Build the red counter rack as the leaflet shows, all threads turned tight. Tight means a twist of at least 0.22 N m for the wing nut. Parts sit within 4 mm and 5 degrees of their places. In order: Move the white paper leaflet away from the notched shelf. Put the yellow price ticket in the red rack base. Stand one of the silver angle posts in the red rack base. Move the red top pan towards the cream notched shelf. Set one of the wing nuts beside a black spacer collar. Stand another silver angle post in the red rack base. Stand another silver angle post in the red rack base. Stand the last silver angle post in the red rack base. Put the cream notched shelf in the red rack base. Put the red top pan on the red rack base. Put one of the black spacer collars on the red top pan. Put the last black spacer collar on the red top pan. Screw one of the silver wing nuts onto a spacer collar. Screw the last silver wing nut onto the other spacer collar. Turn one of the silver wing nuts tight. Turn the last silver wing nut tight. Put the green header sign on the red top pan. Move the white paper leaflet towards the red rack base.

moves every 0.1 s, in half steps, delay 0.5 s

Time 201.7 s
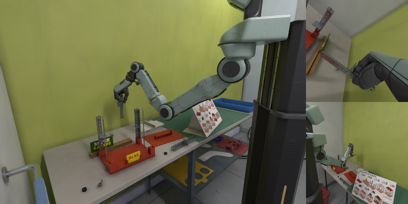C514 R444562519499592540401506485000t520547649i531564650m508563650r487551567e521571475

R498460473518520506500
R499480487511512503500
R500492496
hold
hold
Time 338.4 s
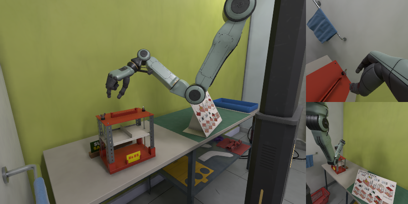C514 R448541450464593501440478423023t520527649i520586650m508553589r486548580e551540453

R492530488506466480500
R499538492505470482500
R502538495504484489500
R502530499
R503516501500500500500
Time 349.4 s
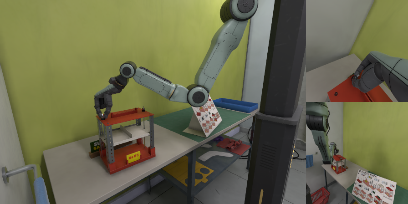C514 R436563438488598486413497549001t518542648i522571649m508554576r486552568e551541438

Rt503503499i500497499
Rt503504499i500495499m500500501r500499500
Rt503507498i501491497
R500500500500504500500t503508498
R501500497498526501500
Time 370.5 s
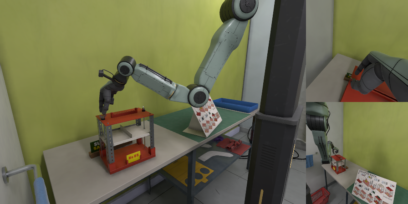C514 R436556437476596485439497580010t520536648i521577650m508552589r486549579e550540434

R498500496525434497500
R500498496525434502500
R503498497524432505500
R503500497523432507500
R503500497520432511500
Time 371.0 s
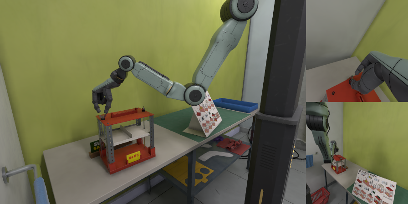C514 R436556437494600493403496525010t520536648i521577650m508552589r486549579e547539439

R504502498516432512500
R504502500514430511500
R503500503512430512500
R504500505508432512500
R504502505504436509500
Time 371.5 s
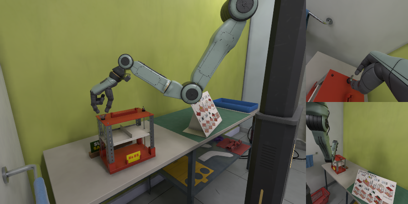C514 R436556437490599513408496460010t520536648i521577650m508552589r486549579e545538442

R502504504501442506500
R502510504500450504500
R502516504501464502500
R501524502
R500526500
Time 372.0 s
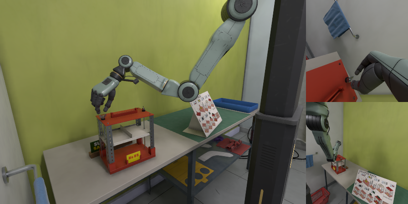C514 R436556436468594512453495412010t520536648i521577650m508552589r486549579e542536447

R502522499499500498500
R502512499
hold
hold
hold
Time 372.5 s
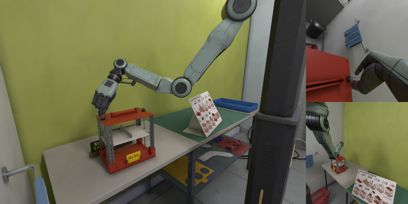C514 R436560437462593499491495401010t520536648i521577650m508552589r486549579e536532451

R500500500
R500500500500508500500t500502500i500497500
R498500501500520500500t500504500i501495500
R500500500502536499500
R499498498500550496500t500499500i500499500
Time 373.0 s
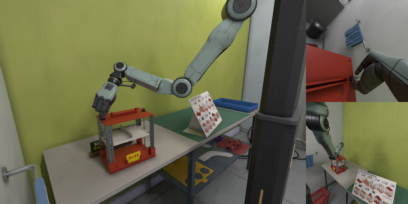C514 R436563437463593498491495401010t520536648i521577650m508552589r486549579e536532451

R498500496497556493500t500504499i500494498m500500499
R497500497494558492500t501510497i501489496m500500496r500500496
R496498500494560492500t502514496i502486495
R496498500491560491500t502515496i502487496m500500496
R496498500489560490500t503516495i502486495m500500496r500500497
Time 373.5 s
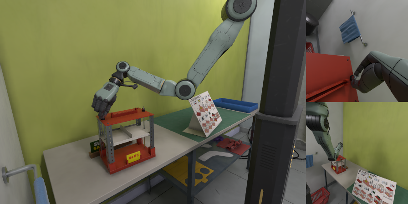C514 R436563437465593507470495405005t519539648i521573650m508552589r486549579e540534450

R498498501486560489500m500500496r500500497
R497498503483560490500m500500496r500500497
R497498503482560493500t504514496i502488496m500500496r500501497
R500498504480560496500
R500498504479560496500t505513497i501490497m500500497r500501497
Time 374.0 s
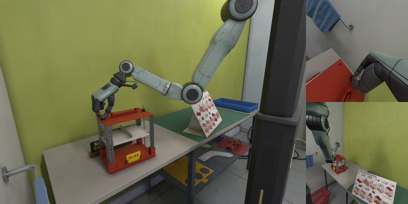C514 R436563437481597516423495436002t518540648i522569649m508552585r486549575e547538444

R502500504477560497500t505512497i501490497m500501497r500501497
R502500505478560499500t506511497i501491497
R504500505483546501500t508510498i501493498r500501498
R503500503492522501500t509509498i501494498r500501499
Rt509508499i500495499
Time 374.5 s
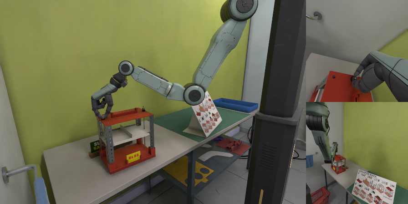C514 R436563437494600505401495489002t517540648i522569649m508553579r486550571e548539441

Rt509507499i500496499
Rt506505499
R503500501497514499500t506504499i500497499m500500502r500499502
R505502502489536500500t506503500i500498500m500500503r500499503
R508502503485546505500t506503500i499500500m500499505r500499504
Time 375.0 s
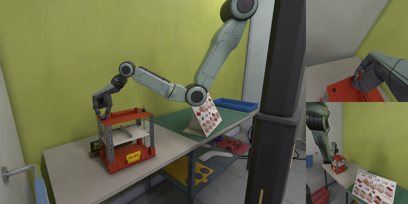C514 R436563437493599492404496527002t514540648i522569649m508554576r486551567e550540439

R510502502485546507500t507502500m500499505r500499504
R507502501487546506500m500499504r500499504
R507502501489544505500i499500500m500500504r500499504
R507502501493534503500r500499503
R506502499496518502500t508501501i499496500m500500503r500499503
